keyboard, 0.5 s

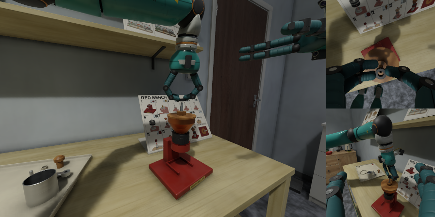R 228 -112 268, -98 7 20, 19 -6 98, 126, tips 0 -75 146, 12 74 147, -12 74 147. L 59 22 361, -3 97 23, 100 2 8, 12, tips 0 16 129, 12 -12 130, -12 -15 130. Base. Camera 274, 0 14 99, 100 0 0

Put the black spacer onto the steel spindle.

L> f12 x3
